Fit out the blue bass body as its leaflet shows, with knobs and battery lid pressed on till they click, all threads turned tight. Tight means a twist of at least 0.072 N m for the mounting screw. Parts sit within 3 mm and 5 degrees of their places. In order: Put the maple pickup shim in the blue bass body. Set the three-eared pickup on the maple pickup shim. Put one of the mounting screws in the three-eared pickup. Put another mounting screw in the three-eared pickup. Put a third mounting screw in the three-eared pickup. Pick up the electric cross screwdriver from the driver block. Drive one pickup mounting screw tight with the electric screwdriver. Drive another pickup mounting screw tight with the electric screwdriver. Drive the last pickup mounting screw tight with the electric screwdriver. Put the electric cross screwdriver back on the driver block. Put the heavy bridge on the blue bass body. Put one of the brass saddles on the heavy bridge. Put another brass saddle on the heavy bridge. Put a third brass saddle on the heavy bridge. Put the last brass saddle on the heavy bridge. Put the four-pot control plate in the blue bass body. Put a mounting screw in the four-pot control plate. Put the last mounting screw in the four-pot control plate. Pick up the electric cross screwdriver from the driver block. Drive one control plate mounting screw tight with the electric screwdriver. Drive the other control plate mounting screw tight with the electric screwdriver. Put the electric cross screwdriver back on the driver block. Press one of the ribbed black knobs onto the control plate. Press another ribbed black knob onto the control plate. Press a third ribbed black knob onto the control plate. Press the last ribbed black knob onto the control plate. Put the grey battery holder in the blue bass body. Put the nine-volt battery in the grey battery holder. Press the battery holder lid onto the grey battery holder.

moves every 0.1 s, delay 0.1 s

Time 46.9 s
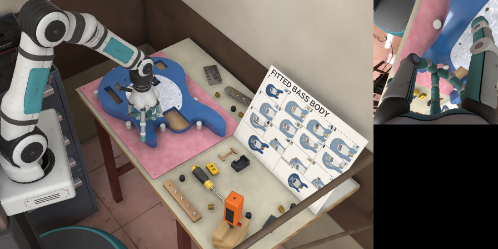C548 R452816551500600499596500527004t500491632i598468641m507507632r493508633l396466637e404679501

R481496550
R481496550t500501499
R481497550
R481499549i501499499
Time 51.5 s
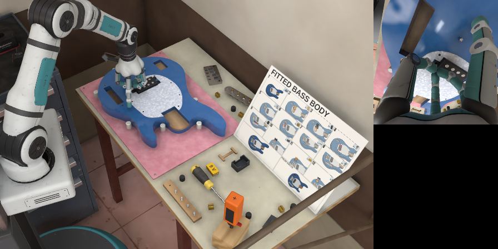C548 R438818590500600500596500527004t500491632i598468640m507507632r493508633l402468640e402689520

R500496499i502499498l498499499
hold
Ri501499499l499500499
hold
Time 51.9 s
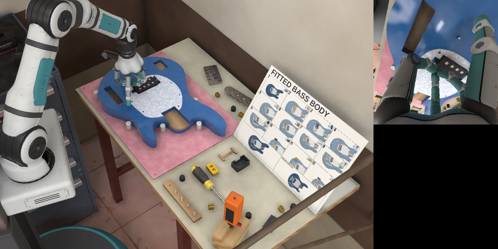C548 R438817590500600500596500527004t500491632i601467638m507507632r493508633l399467638e402689520

hold
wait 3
R500506499l501500501
R500512498
R500511498i499501501
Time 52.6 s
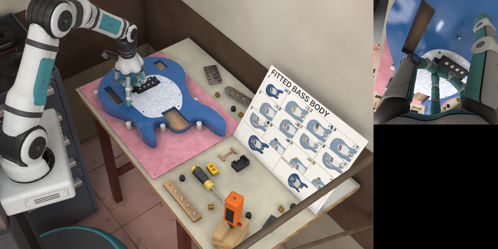C548 R438819590500600500596500527004t500491632i601467638m507507632r493508633l399467638e403690521

R499507498r502498498
R499505498
R499503499i499500501l501500500
R500503499i499500501m497498498r503498498
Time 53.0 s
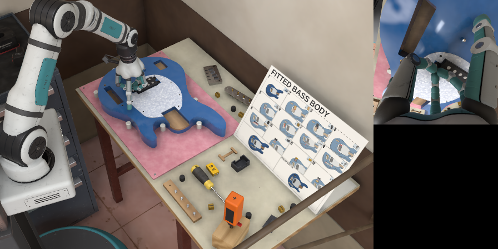C548 R438822589500600500596500527004t500491632i600468639m507507632r493508632l400467639e403691522

R500504499i498500501l502501501
R499504499t500501500i499500500
hold
hold
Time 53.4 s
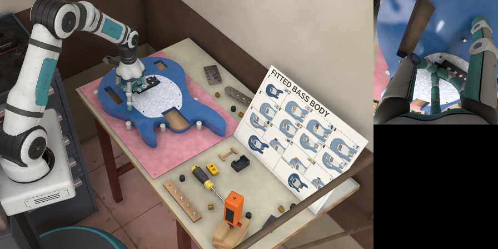C548 R438823590500600500596500527004t500491632i598468640m507507632r493508632l402468640e404692522

hold
Ri499501501
hold
hold
